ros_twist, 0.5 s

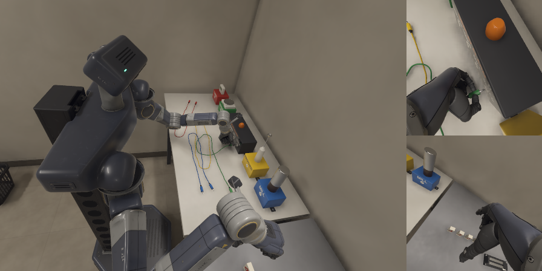R 460 -373 304, 0 0 -100, 100 0 0, 72, tips 15 -12 123, 16 105 124, 6 44 74, -10 40 66, -21 39 60. L 603 271 33, 47 -47 -75, 6 -83 56, 2, tips 18 -34 107, 20 -56 108, 6 -46 62, -11 -43 56, -22 -42 51. Base. Camera 211 -555 872, 17 73 -66, 98 -11 14

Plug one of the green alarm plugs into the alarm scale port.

right_twist: {linear: {x: 0.000, y: 0.000, z: 0.000}, angular: {x: 0.00, y: 0.00, z: 0.00}}
right_gripper: {position: 0.072}
right_thumb: {thumb_x: 0.000, thumb_y: 0.000, thumb_z: 0.000}
right_index: {index_x: 0.000, index_y: 0.000, index_z: 0.000}
right_middle: {middle_x: 0.000, middle_y: 0.000, middle_z: 0.000}
right_ring: {ring_x: 0.000, ring_y: 0.000, ring_z: 0.000}
right_little: {little_x: 0.000, little_y: 0.000, little_z: 0.000}
left_twist: {linear: {x: 0.014, y: 0.001, z: -0.007}, angular: {x: 0.00, y: 0.00, z: 0.00}}
left_gripper: {position: 0.000}
left_thumb: {thumb_x: 0.000, thumb_y: 0.000, thumb_z: 0.000}
left_index: {index_x: 0.000, index_y: 0.000, index_z: 0.000}
left_middle: {middle_x: 0.000, middle_y: 0.000, middle_z: 0.000}
left_ring: {ring_x: 0.000, ring_y: 0.000, ring_z: 0.000}
left_little: {little_x: 0.000, little_y: 0.000, little_z: 0.000}
cmd_vel: {linear: {x: 0.000, y: 0.000}, angular: {z: 0.000}}
